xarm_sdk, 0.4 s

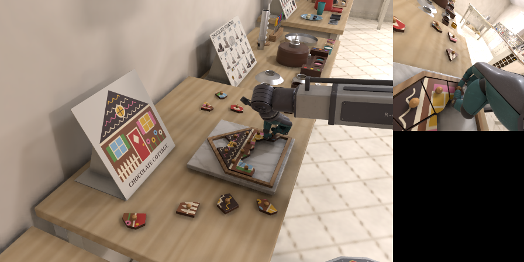R 558 110 28, 2 0 -100, -10 -99 0, 0, tips 18 36 104, 19 58 104, 7 32 70, -8 29 65, -17 31 57. Base. Camera 29 1027 721, 59 -59 -55, -69 -72 4
arm.set_servo_cartesian([557.5, 110.0, 28.0, -179.8, -1.0, -5.8])
arm.set_gripper_position(0)
arm.move_thumb(17.7, 35.8, 104.1)
arm.move_index(18.9, 58.2, 103.9)
arm.move_middle(6.9, 32.4, 69.5)
arm.move_ring(-7.8, 28.7, 64.7)
arm.move_little(-16.8, 30.8, 56.6)
base.move(0.0, 0.0, 0.0)

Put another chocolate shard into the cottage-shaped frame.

arm.set_servo_cartesian([558.9, 110.4, 26.3, -179.8, -1.0, -5.8])
arm.set_gripper_position(1)
arm.move_thumb(17.4, 33.5, 104.4)
arm.move_index(18.7, 60.4, 104.4)
arm.move_middle(6.9, 32.5, 69.5)
arm.move_ring(-7.5, 28.7, 64.4)
arm.move_little(-16.3, 30.9, 57.2)
base.move(-0.1, 0.0, 0.0)
